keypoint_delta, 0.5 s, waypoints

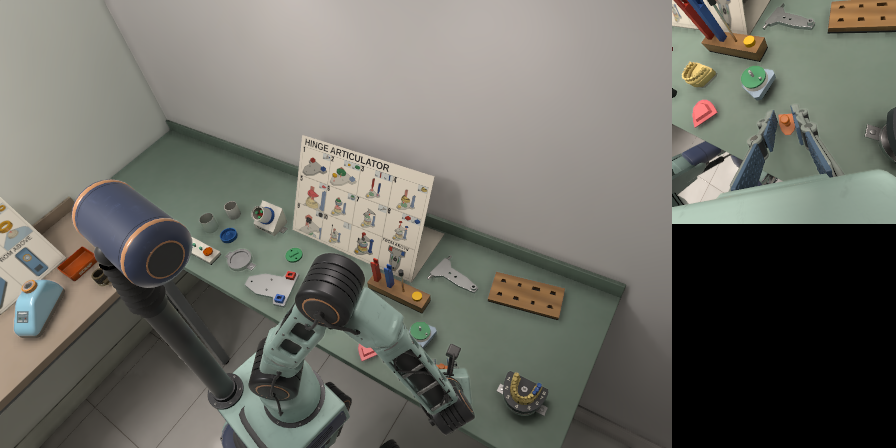R 52 1140 538, 2 74 67, 100 0 -3, 27. Base. Camera 1191, -13 73 67, 98 18 0

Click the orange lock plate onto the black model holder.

R500500500526500499474500501 B500500500
